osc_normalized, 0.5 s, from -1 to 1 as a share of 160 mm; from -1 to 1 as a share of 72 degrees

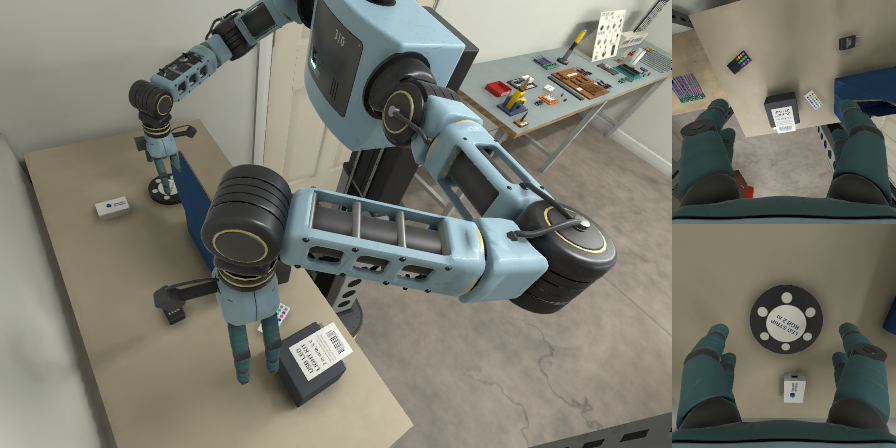R 435 -191 72, 0 0 -100, -21 98 0, 112, tips 19 -66 131, 19 66 131, -19 66 131, -19 -66 131. L 380 398 343, 0 0 -100, 0 -100 0, 112, tips 19 66 131, 19 -66 131, -19 -66 131, -19 66 131. Base. Camera 441 594 811, -40 -52 -75, -90 39 21

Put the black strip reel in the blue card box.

[-0.002, -0.002, -0.052, 0.000, 0.002, 0.000, -1.00, 0.000, 0.000, 0.000, 0.000, 0.000, 0.000, 0.000, 0.000, 0.000, 0.000, 0.000, 0.000, -0.003, -0.001, 0.002, 0.000, 0.000, 0.000, -1.00, 0.000, 0.000, 0.000, 0.000, 0.000, 0.000, 0.000, 0.000, 0.000, 0.000, 0.000, 0.000, 0.000, 0.000, 0.000]
